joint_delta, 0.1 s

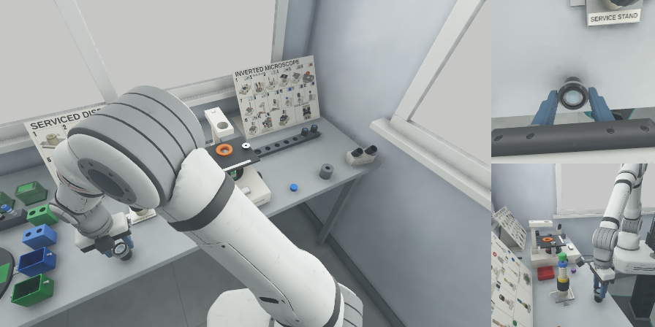R joints -62 34 104 0 43 41, 310 465 903, -1 -1 -100, 35 -94 0, 46. Torso joints 493. Base. Camera 4 141 1525, 69 -8 -72, -11 -99 0

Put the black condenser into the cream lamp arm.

R500499500500501500490 B500500500
